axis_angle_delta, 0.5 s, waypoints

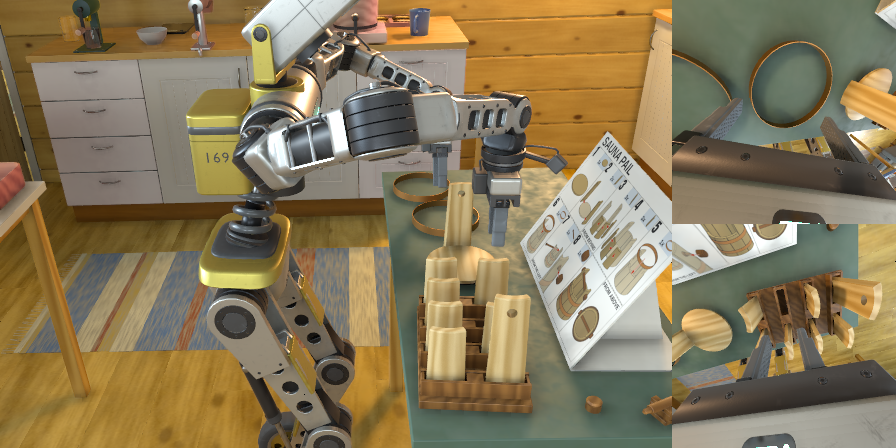R 429 -222 1035, 0 -4 -100, -3 -100 4, 36. L 385 315 884, 1 -39 -92, 2 -92 39, 110. Base. Camera 230 -1203 1581, -7 88 -47, 100 5 -4

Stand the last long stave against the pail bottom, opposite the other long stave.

right position: 0.5 -13.9 -1.8; rotation: -0.97 -0.02 -0.25 1.9
left position: 0.0 0.0 0.0
base: 0.0 0.0 0.0
